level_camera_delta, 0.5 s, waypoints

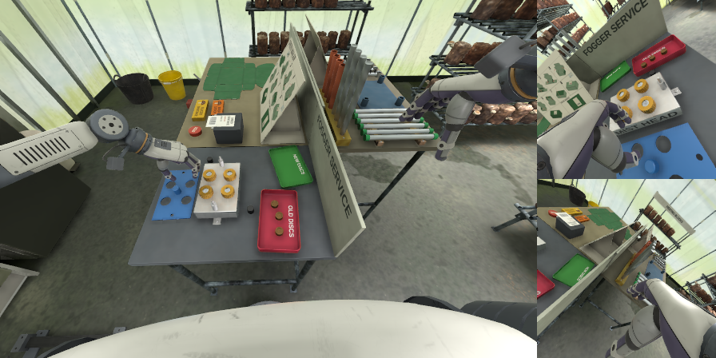R 307 245 306, 0 100 0, -10 0 99, 96, tips 15 -12 123, 21 106 124, 4 106 125, -13 107 122, -28 104 102. L -268 470 381, 0 100 0, -96 0 -29, 48, tips 15 -15 124, 24 -78 125, 6 -78 125, -10 -40 66, -21 -40 59. Base. Head -6 52. Camera 556, 0 79 61, 100 0 0

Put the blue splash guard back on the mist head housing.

R500500500 L457534491500429500501t501500500i500500500m500500500r500500500l500501501 B500500500
